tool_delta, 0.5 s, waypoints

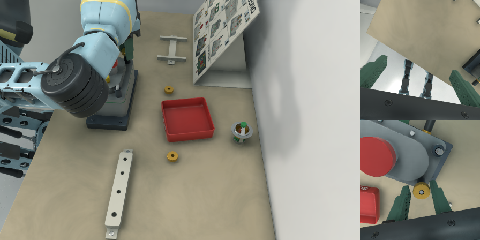R -128 533 731, 1 100 0, -53 1 85, 34. L -216 428 1009, 0 100 0, 33 0 -94, 110. Base. Camera 661, 4 75 66, 100 -5 0

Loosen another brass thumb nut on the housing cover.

R500500499499499637500 L500500500 B501500500
